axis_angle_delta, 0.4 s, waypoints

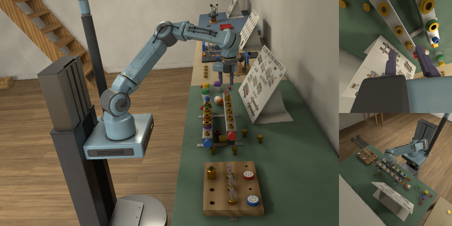R 602 35 1047, -1 0 -100, -91 40 1, 40. Base. Camera 538 -1336 1591, -15 89 -44, 99 11 -11

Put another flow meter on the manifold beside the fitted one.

position: -0.8 -16.8 -0.6; rotation: 0.02 -0.03 1.00 21.7
